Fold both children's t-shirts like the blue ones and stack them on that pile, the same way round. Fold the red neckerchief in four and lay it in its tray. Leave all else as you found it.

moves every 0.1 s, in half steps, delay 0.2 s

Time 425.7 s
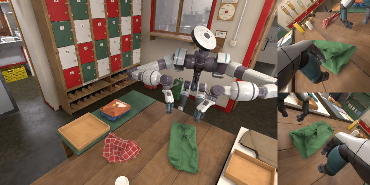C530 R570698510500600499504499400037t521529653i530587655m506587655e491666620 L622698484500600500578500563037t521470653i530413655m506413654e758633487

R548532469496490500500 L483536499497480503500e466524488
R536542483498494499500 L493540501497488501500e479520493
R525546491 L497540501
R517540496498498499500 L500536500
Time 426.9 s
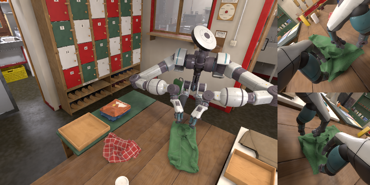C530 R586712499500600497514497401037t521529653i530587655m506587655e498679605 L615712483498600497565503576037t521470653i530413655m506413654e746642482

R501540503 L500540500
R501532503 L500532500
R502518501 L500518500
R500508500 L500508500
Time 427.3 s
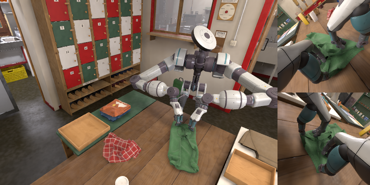C530 R587719500500600497514497401037t521529653i530587655m506587655e499681607 L615719483499600498565503576037t521470653i530413655m506413654e746646482

R500504500 L500506500
R500506500 L500506500
R500506500 L500506500
R500506500 L500506500
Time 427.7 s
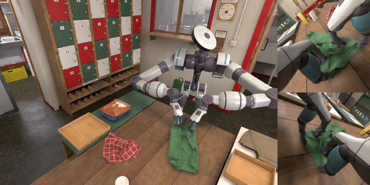C530 R587721500500600497514497401037t521529653i530587655m506587655e500683607 L615721483499600497565503576037t521470653i530413655m506413654e746648483

L500506500
L500506500
Lt500501501
R500506500
hold
Rt501500500 Lm501499500
hold
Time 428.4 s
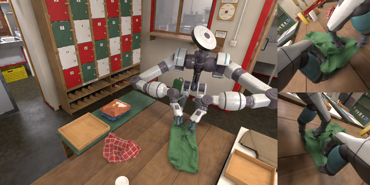C530 R587721500500600497514497401037t521529653i530587655m506587655e500683608 L615722483498600497565503576037t521470653i530413655m506413654e745649483

Rm499501500
Lt501502500i499499500
hold
Rt500504500i500496500m500496500 Lt500496500i500504500m499503500
Rt500505500i500495500m501495500 Lt500495500i500505500m499504500
Rt500505500i500495500 Li500505500m500504500
Rt500505500i500494500m500495500 Lt500495500i500506500m500504500
Rt500504500i500494500m500495500 Lt500495500i500506500m500504500
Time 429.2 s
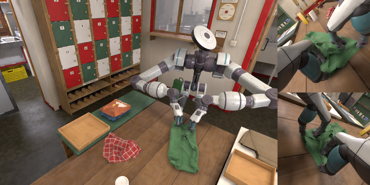C530 R587721500500600497514496401032t521532653i530585655m505584654e500683608 L615722483499600497565503576033t521469653i530416655m506415654e745649483

Rt500504500i500494500m500495500 Li500506500m500504500
Rt500505500i500494500m500495500 L500504500t501495500i500506500m500504501
Rt500505500i500494500m500495500 Lt501495500i500506500m500504501
Rt500505500i500493500m500495500 L501506498t501495500i500507500m500505500
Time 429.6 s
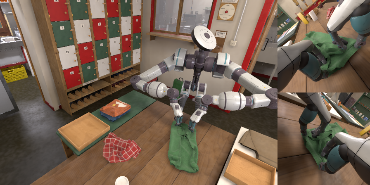C530 R587721500500600496514496401022t521536653i530579655m506579655e500683608 L615722483498600497565503576023t521464654i530422655m506420654e745649483

Rt500505500i500493500m500495500 Lt500495500i500507500m500506500
Rt500505500i500492499m500495500 Lt500494499i500508499m500506499
Rt500506500i500491499m500494500 Lt500494500i500509499m500505500
Rt500506500i500491499m500494500 Lt500494500i500508499m500506500
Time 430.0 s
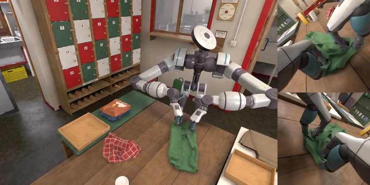C530 R587721500500600496514496401012t521541654i530573656m506574655e500683608 L615722483498600497565503576012t522459654i530428656m506425655e746649483

Rt500506499i500492499m500494499 Lt500495500i500505499
Rt500507499m500494499 L502506501t500497499i500502499m500506500
Rt500504499m500498499 Lm500507499
Rt500509498i500493498m500498499 Lm500504499
